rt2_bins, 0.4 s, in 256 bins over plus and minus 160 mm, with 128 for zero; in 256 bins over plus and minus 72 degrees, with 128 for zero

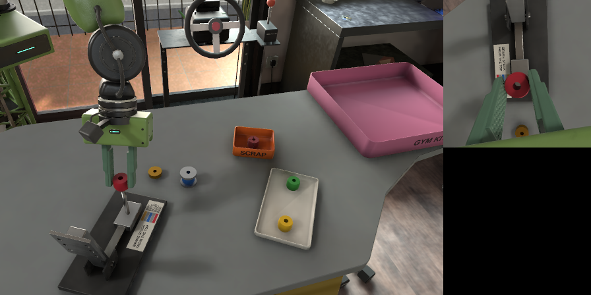R 840 -15 117, 24 -31 -92, -78 -62 0, 29. Base. Camera 1238 -236 613, -45 59 -67, 76 64 5

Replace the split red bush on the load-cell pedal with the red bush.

0 131 126 127 128 128 128 255 128 128 128
